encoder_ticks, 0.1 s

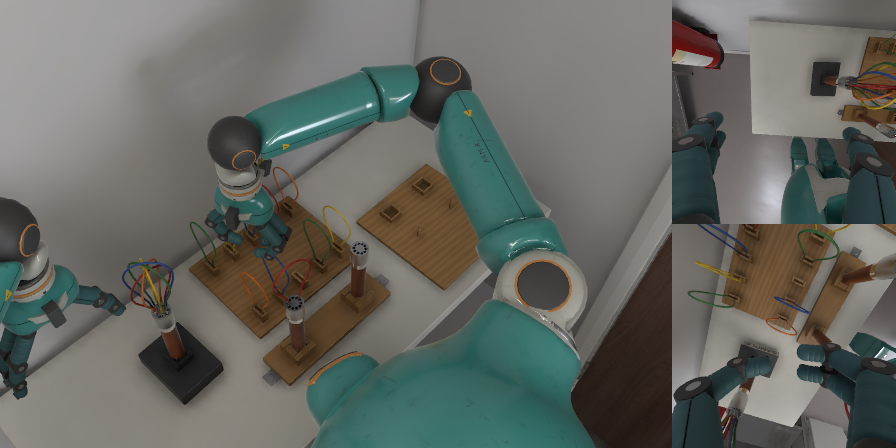R joints 106 54 -77 102 -77 89 45, 449 -99 233, 0 1 -100, -90 -43 -1, 24, tips 0 -21 130, 12 20 130, -12 20 131. L joints 113 71 -71 102 -67 102 -31, 430 208 352, 2 1 -100, 0 -100 -1, 126, tips 0 75 145, 12 -74 147, -12 -74 147. Torso joints 472. Base. Camera -105 275 1155, 42 -43 -80, -72 -70 0
3252,2661,1177,3207,1178,3058,2565,24,0,-21,130,12,20,130,-12,20,131,3336,2860,1240,3214,1288,3209,1699,126,0,75,145,12,-74,147,-12,-74,147,472,0,0,2048

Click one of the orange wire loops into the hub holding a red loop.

3216,2654,1151,3226,1134,3012,2573,25,0,-21,130,12,21,130,-12,20,130,3338,2861,1241,3215,1289,3211,1700,126,0,75,145,12,-74,147,-12,-74,147,471,0,0,2048
